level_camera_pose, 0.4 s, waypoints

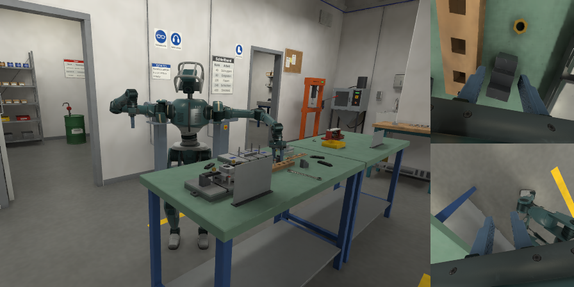R -535 279 1621, 0 100 0, -30 0 95, 26. L 440 469 1612, 8 99 -11, -60 14 79, 52. Base. Camera 502, 1 23 97, 100 -3 0
R366570655500600500470500595026 L610617653508599489440514579052 B500500500

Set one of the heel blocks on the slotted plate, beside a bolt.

L610617653509599489440514579013
